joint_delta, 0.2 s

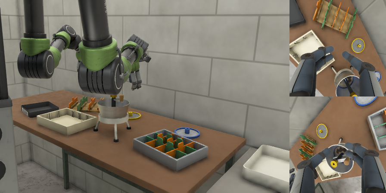R joints -43 10 96 32 -48 130, 485 219 250, 29 34 -90, -14 -91 -39, 37, tips 0 -27 146, 12 26 146, -12 26 146. L joints 55 -10 121 43 -79 103, 392 503 254, 27 26 -93, 92 -35 17, 22, tips 0 20 145, 12 -19 146, -12 -19 146. Torso joints 834. Base. Camera -136 -801 497, 54 80 -25, 83 -55 3

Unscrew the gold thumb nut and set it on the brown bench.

R509507487513500489500t500500500i500500500m500500500 L486505493490509509499t500500500i500500500m500500500 B460511523
